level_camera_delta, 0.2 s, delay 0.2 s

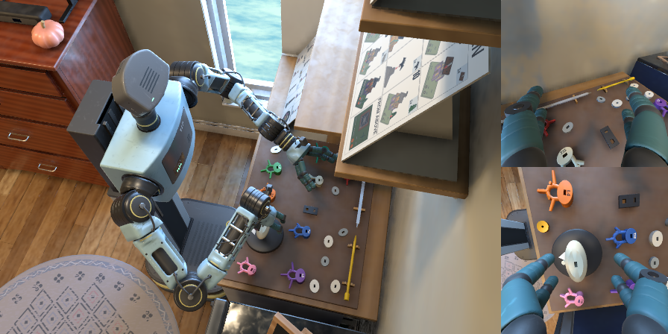R -58 1366 576, 10 99 13, 94 -5 -33, 82, tips 19 -49 131, 19 49 131, -19 49 131, -19 -49 131. L 129 1315 724, 73 35 -59, -63 -1 -78, 112, tips 19 66 131, 19 -66 131, -19 -66 131, -19 66 131. Base. Camera 2257, -7 87 50, 100 8 0

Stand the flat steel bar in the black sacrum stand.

R486507504485491511499t500501500i500500500m500500500r500500500 L500500500500500500500t500500500r500500500 B500500500
